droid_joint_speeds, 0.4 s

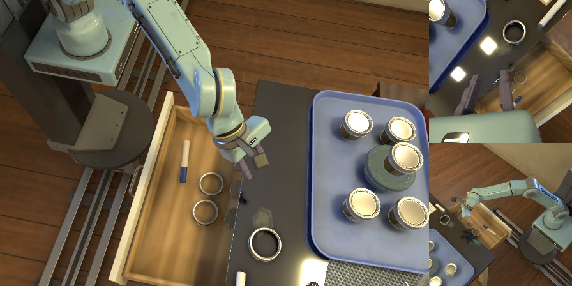R joints 35 42 -7 68 3 41 156, 635 -449 299, 50 -33 -81, -56 -83 -1, 34. Torso joints 493. Camera 584 -719 922, -4 46 -89, 98 19 5

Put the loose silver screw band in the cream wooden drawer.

[0.16, 0.38, 0.22, -0.34, 0.15, -0.52, 0.00, 0.52, -0.002]
